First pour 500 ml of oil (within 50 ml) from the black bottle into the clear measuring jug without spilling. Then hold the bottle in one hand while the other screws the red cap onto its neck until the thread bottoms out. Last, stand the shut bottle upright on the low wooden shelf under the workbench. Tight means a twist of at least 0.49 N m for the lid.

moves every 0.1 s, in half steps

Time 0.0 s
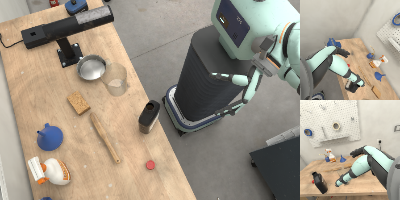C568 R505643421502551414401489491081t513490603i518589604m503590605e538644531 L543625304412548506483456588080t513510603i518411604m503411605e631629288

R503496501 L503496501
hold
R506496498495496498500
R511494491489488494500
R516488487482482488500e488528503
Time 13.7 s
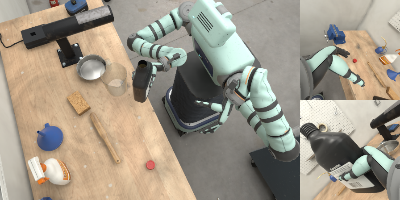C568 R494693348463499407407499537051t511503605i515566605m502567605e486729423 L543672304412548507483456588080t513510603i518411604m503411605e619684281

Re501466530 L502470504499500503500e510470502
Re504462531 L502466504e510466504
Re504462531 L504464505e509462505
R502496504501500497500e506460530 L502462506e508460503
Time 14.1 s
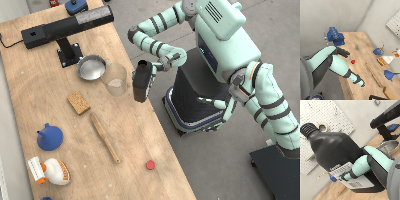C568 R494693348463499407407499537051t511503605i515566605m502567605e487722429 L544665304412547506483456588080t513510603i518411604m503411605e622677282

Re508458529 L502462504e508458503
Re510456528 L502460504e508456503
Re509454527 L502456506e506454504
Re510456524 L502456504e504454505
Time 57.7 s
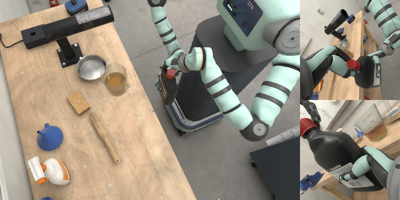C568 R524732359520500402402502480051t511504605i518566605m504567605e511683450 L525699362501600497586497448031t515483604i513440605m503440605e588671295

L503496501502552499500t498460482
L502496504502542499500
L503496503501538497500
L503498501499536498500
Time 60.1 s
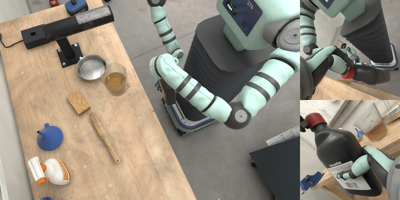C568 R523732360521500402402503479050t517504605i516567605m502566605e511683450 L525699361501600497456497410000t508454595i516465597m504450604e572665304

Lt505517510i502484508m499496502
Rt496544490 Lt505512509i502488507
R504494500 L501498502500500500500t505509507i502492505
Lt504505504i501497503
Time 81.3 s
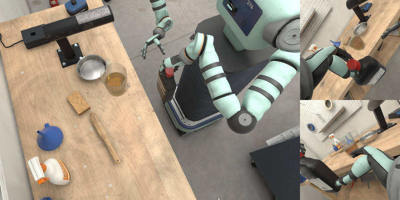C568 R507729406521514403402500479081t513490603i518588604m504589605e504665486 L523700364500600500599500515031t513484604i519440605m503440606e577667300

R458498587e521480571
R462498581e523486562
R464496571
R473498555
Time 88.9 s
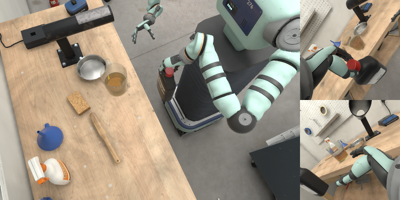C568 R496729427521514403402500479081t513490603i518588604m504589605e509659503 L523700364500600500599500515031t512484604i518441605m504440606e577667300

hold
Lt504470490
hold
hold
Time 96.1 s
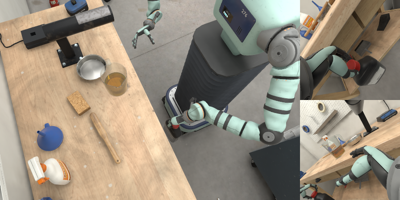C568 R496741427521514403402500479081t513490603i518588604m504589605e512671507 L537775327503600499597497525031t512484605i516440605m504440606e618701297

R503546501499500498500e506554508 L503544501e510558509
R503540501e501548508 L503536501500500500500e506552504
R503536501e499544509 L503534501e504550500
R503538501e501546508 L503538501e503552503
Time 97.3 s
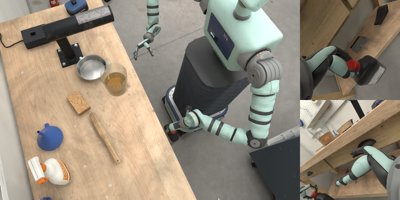C568 R496770427521514403402501479081t513490603i518588604m504589605e512703512 L538803327503600500597497525031t512484605i516440605m504439606e622735299

R503538501e495544504 L503538501e501550502
R502534499500500500500e495542504 L503534501e502550499
R502538499e496544506 L500534500500500500500e503550501
R503540501e497548503 L502538499e502552504
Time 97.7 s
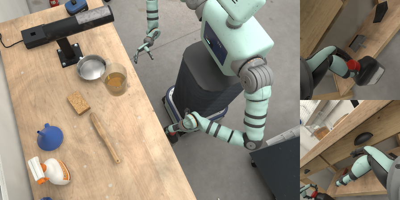C568 R496779427521514403402501479081t513490603i518588604m504589605e511713513 L538813327504600500597496525031t512484605i516440605m504439606e623747300

R501536502e495544504 L503534501e503550501
R503536501e493544505 L503534501e500550500
R502540499e495548504 L500538500e502554504
R502538499e495546504 L500538500e502554504
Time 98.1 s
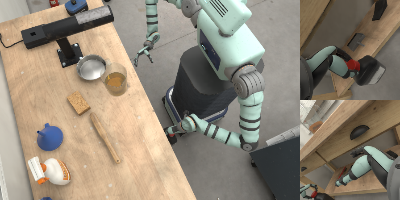C568 R496788427521514403402501479081t513490603i518588604m504589605e510723514 L538822327504600500597496525031t512484605i516440605m504439606e624758300

R503536501e495544504 L503534501e503552503
R503536501e495544504 L503534501e503552503
R502534499e493544505 L500532500e502554504
R502536499e493546505 L500534500e504556505
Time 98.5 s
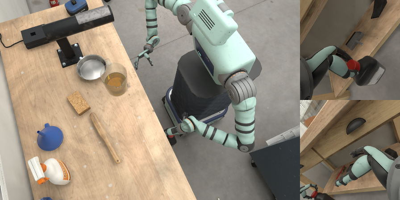C568 R496797427521514403402501479081t513490603i518588604m504589605e509732516 L538831327504600500597496525031t512484605i516440605m504439606e625770301

R501536502e495546504 L501534502e506558508
R501532502e495542504 L500530500e506556508
R502524499e493536505 L502524499e505554507
R502516499499500503500e495528504 L502514499e506544508
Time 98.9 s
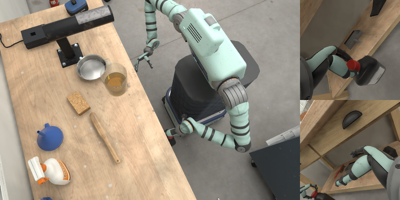C568 R496804427521514403402501479081t513490603i518588604m504589605e507741517 L538838327504600500597496525031t512484605i516441605m504439606e627782303

R500508500e502520504 L500506500499500503500e506530515
R503500501e506512504 Le504516516
L503496501
hold
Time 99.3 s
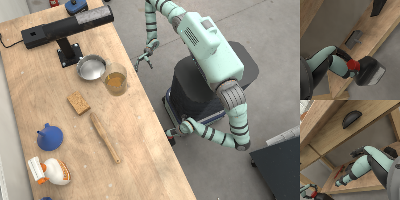C568 R496804427521514403402500479081t513490603i518588604m504589605e508742518 L537838327502600499597498525031t512484605i516441605m504439606e628787305

hold
L500500500
Lt503469490i501518495m500513495
hold
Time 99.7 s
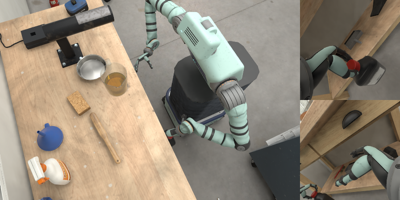C568 R496804427521514403402500479081t513490603i518588604m504589605e508743518 L537838327503600499597498525031t512484605i516441605m504440606e628787305

hold
hold
hold
hold
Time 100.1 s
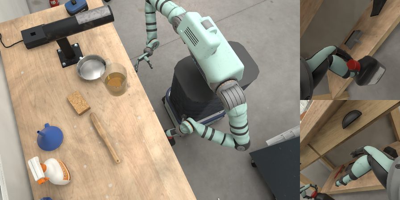C568 R496804427521514403402500479081t513490603i518588604m504589605e508743518 L537838327503600499597498525031t512484605i517441605m504440606e628787305

hold
hold
hold
hold
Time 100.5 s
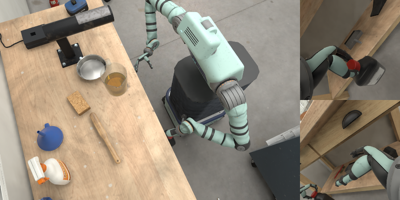C568 R496804427521514403402500479081t513490603i518588604m504589605e508743518 L537838327503600499597498525031t512484605i517441605m504440606e628787305

hold
hold
hold
hold
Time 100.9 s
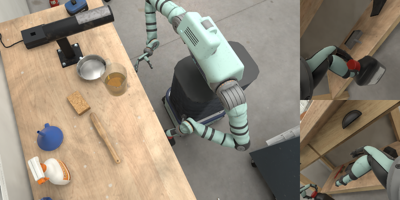C568 R496804427521514403402500479081t513490603i518588604m504589605e508743518 L537838327503600499597498525031t512484605i517441605m504440606e628787305

hold
hold
hold
hold
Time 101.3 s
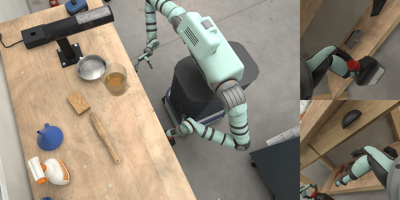C568 R496804427521514403402500479081t513490603i518588604m504589605e508743518 L537838327503600499597498525031t512484605i517441605m504440606e628787305

hold
hold
hold
hold
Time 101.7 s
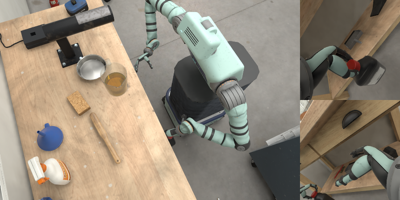C568 R496804427521514403402500479081t513490603i518588604m504589605e508743518 L537838327503600499597498525031t512484605i517441605m504440606e628787305

hold
hold
hold
hold
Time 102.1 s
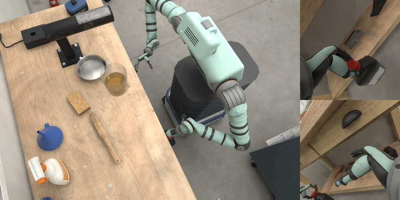C568 R496804427521514403402500479081t513490603i518588604m504589605e508743518 L537838327503600499597498525031t512484605i517441605m504440606e628787305

hold
hold
hold
hold
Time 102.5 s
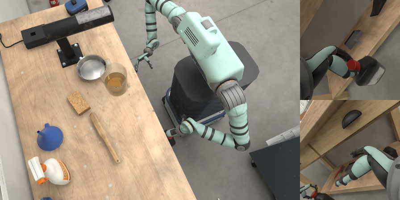C568 R496804427521514403402500479081t513490603i518588604m504589605e508743518 L537838327503600499597498525031t512484605i517441605m504440606e628787305

hold
hold
hold
L482500492
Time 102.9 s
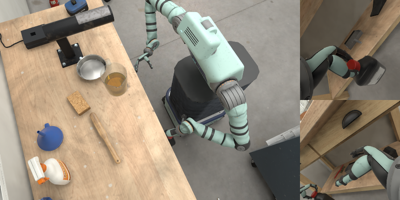C568 R496804427521514403402500479081t513490603i518588604m504589605e508743518 L537839327503600499597497525031t512484605i517441605m504440606e628787305

L460506482
L442512474
L426516468
L421516466t503467488i500519494m500514495
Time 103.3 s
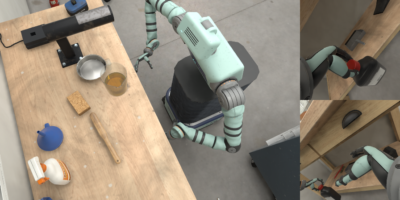C568 R496804427521514403402500479081t513490603i518588604m504589605e508743518 L522843320503600500597497525031t513484605i517441605m503440606e616790303

L423514467t504463485i500521492m500515494
L429512469t505460482i500524491m501517493
L434508471t505459481i499525490
L441504473
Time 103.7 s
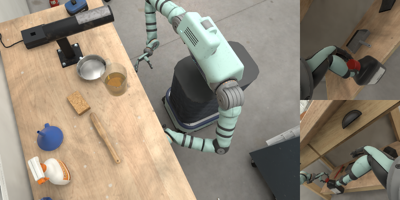C568 R496804427521514403402500479081t513490603i518588604m504589605e508743518 L507847313503600500597497525031t513484604i517441605m503440606e601791302

L444502475e444494495
L450500478e446492494
L454498478
L460498482
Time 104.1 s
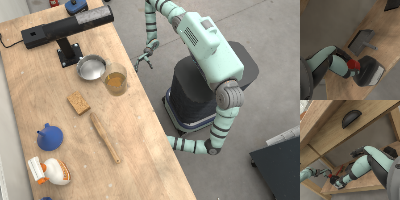C568 R496805427521514403402500479081t513490603i518588604m504589605e508743518 L495848308503600500597497525030t515484604i515441605m503440605e590790301

L468496485t501463484i502523492m501515494
L484494494t499469489i502519494m501513495
L497492499t499470490i501518495m501513496
hold
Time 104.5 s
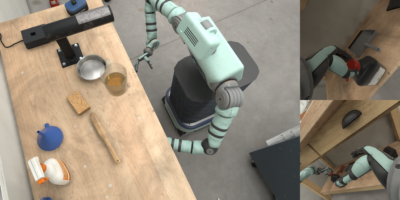C568 R496804427521514403402500479081t513490603i518588604m504589605e508743518 L492848306503600499597497525031t513484604i518441605m504439606e586789301

hold
hold
hold
R502496499 L501498502
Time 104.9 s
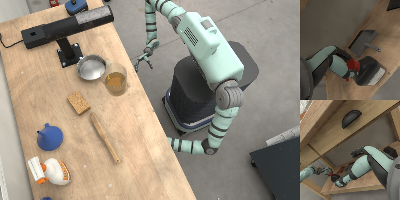C568 R496804427521514403402500479081t513490603i518588604m504589605e508743518 L492848306503600499597498525031t512484604i518441605m504439606e586789301

L500502500
L502502499
L502502499t504470490m500514495
L502504499
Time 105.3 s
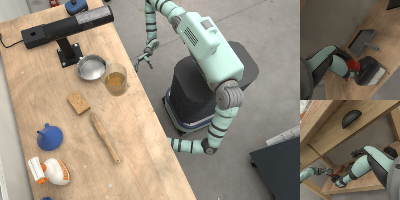C568 R496804427521514403402500479081t513490603i518588604m504589605e508743518 L492850306503600499597498525031t512484604i518441605m503439606e585790301

L503502501
L503502501
L500504500
L502506499
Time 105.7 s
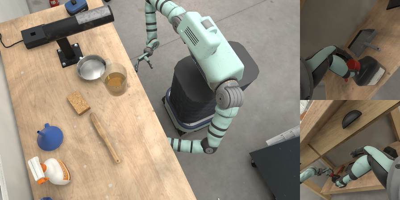C568 R496804428521514403402500479081t513490603i518588604m504589605e508743518 L492851306502600499597498525031t513484604i518441605m503440606e585790302

L502496499t503467488i499520494m501514495
Lt503466487i499520493m501515495
L502498499
hold
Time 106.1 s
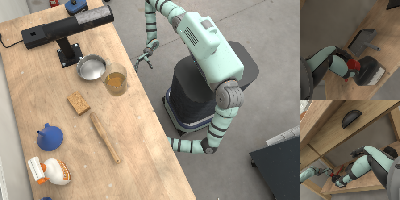C568 R496804427521514403402500479081t513490603i518588604m504589605e508743518 L492851306503600499597498525031t513484604i519441605m503440606e585790302

hold
hold
Lt502470489i498517494m501513495
hold
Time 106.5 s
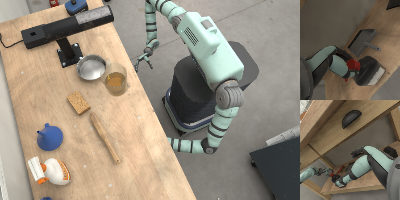C568 R496804427521514403402500479081t513490603i518588604m504589605e508743518 L492851306503600499597498525031t513484604i518441605m503440605e585790302

hold
hold
hold
hold
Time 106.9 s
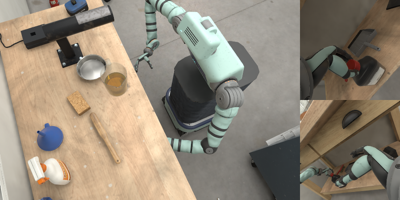C568 R496804427521514403402500479081t513490603i518588604m504589605e508743518 L492851306503600499597498525031t513484604i517441605m503440605e585790302

hold
hold
hold
hold
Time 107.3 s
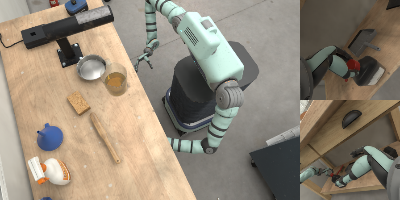C568 R496804427521514403402500479081t513490603i518588604m504589605e508743518 L492851306503600499597498525031t513484604i517441605m503440605e585790302

hold
hold
hold
hold
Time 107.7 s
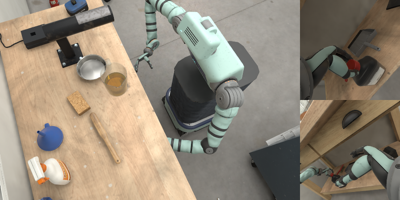C568 R496804427521514403402500479081t513490603i518588604m504589605e508743518 L492851306503600499597498525031t513484604i517441605m503440605e585790302

hold
hold
hold
hold
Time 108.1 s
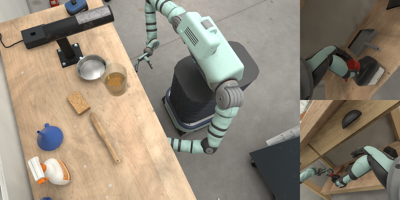C568 R496804427521514403402500479081t513490603i518588604m504589605e508743518 L492851306503600499597498525031t513484604i517441605m503440605e585790302

hold
hold
hold
hold
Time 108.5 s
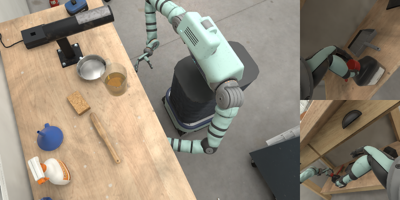C568 R496804427521514403402500479081t513490603i518588604m504589605e508743518 L492851306503600499597498525031t513484604i517441605m503440605e585790302

hold
hold
hold
hold
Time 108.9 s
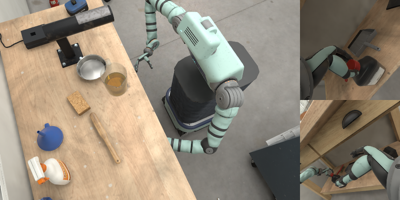C568 R496804427521514403402500479081t513490603i518588604m504589605e508743518 L492851306503600499597498525031t513484604i517441605m503440605e585790302

hold
hold
hold
hold
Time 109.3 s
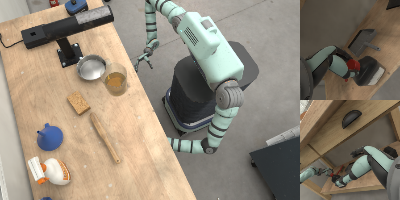C568 R496804427521514403402500479081t513490603i518588604m504589605e508743518 L492851306503600499597498525031t513484604i517441605m503440605e585790302

Lt500481496i500510498m501508498
Lt500497500i500502500m500501500
Lt500501500i500499500m500499500
Lt500501500i500499500m500499500
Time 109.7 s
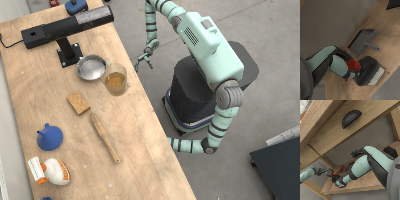C568 R496804427521514403402500479081t513490603i518588604m504589605e508743518 L492851306503600499597498525035t513487604i518440605m503439606e585790302

Lt500501500i500498500m500498500
Lt500501500i500498500m500497500
Lt500506500i499492500m500493500
Lt499511500i500487500m500489500
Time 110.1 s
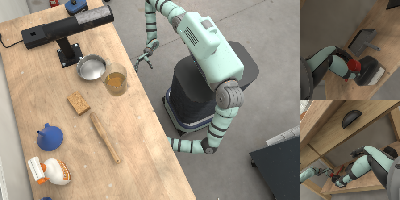C568 R496804427521514403402500479081t513490603i518588604m504589605e508743518 L492851306503600499597498525044t513491605i517434605m503433606e585790302

Lt499515499i500485500m500486499
Lt500509500
Lt500503500
hold
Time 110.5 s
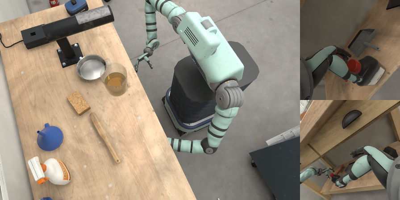C568 R496804427521514403402500479081t513490603i518588604m504589605e508743518 L492851306503600499597498525067t513501604i518422605m503421605e585790302

hold
Lt500499500
hold
hold
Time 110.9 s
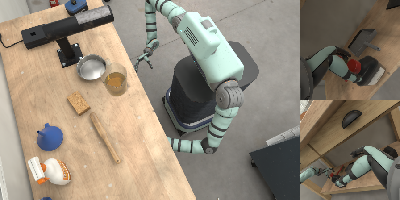C568 R496804427521514403402500479081t513490603i518588604m504589605e508743518 L492851306503600499597498525066t513500605i518422605m503421605e585790302

hold
hold
hold
hold
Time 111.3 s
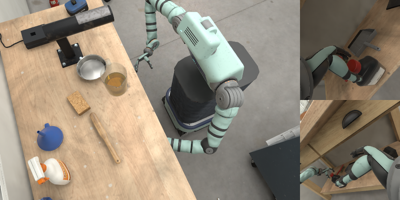C568 R496804427521514403402500479081t513490603i518588604m504589605e508743518 L492851306503600499597498525066t513500605i518422605m503421605e585790302

L499492507
L495484524
L500478541
L519482555
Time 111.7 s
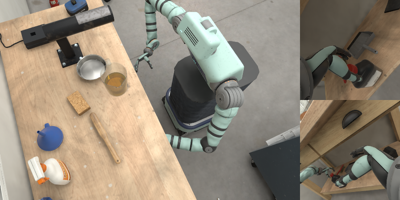C568 R496804427521514403402500479081t513490603i518588604m504589605e508743518 L492848313503600499597498525066t513500605i518422605m503421605e585791304

L544488560
L572492554
L593492546
L597488542
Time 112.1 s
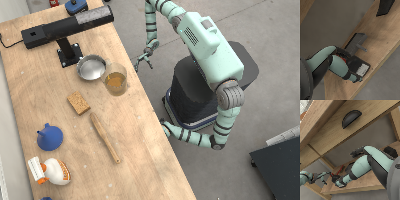C568 R496804427521514403402500479081t513490603i518588604m504589605e508743518 L508846325502600499597498525066t513500605i518422605m503421605e598795308

L594482539e579500508
L584478536e570494506
L571478531e558494509
L552482522e542494508
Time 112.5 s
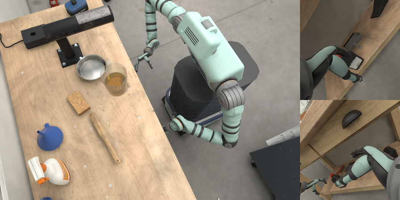C568 R496804427521514403402500479081t513490603i518588604m504589605e508743518 L525842332502600499597498525066t513500605i518422605m503421605e615795310

L534488514e524496505
L516494506
hold
hold
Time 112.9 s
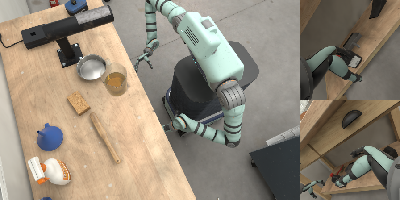C568 R496804427521514403402500479081t513490603i518588604m504589605e508743518 L528841334503600499597498525066t513500605i518422605m503421605e618794311

L502498499
hold
L502500499
hold
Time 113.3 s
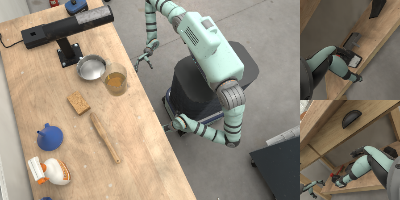C568 R496804427521514403402500479081t513490603i518588604m504589605e508743518 L528842334503600499597498525066t513500605i518422605m503421605e618794311

L502500499
L502498499
hold
hold
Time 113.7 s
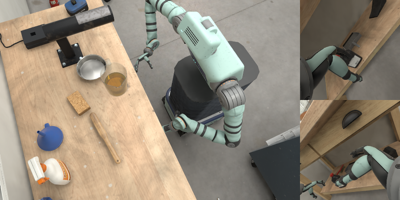C568 R496804427521514403402500479081t513490603i518588604m504589605e508743518 L528842334503600499597498525066t513500605i518422605m503421605e619794311

hold
hold
hold
hold
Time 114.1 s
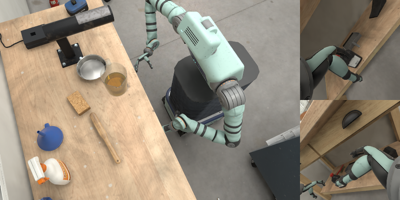C568 R496804427521514403402500479081t513490603i518588604m504589605e508743518 L528842334503600499597498525066t513500605i518422605m503421605e619794311

hold
hold
hold
hold
